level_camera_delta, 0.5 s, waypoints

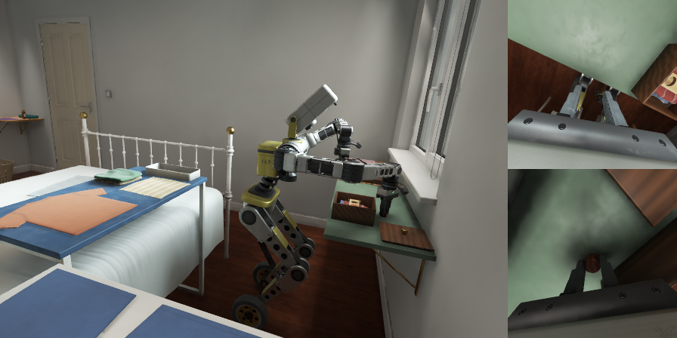R 646 503 1236, -1 100 0, -83 0 -57, 27. L 498 369 1493, 0 100 0, -11 0 -99, 40. Base. Camera 1287, 1 26 97, 100 -6 0

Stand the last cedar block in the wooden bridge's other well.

R500479500500498500492 L500500500500500500500
